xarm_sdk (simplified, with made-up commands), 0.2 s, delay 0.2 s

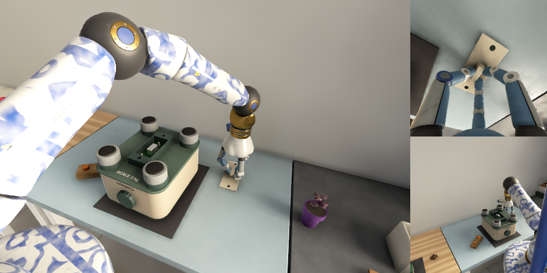R 614 -117 20, -1 0 -100, 20 -98 0, 16, tips 0 -16 147, 13 8 146, -14 9 146. Base. Camera 133 -267 495, 72 39 -57, 51 -86 5
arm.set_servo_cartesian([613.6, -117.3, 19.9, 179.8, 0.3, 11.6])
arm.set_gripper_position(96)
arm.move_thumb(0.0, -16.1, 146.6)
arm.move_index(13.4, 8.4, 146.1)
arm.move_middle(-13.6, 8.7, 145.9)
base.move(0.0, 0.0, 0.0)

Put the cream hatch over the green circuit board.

arm.set_servo_cartesian([613.3, -116.5, 50.9, 179.8, 0.3, 11.6])
arm.set_gripper_position(8)
arm.move_thumb(0.0, -9.8, 143.9)
arm.move_index(9.1, 3.7, 143.8)
arm.move_middle(-9.8, 4.6, 143.8)
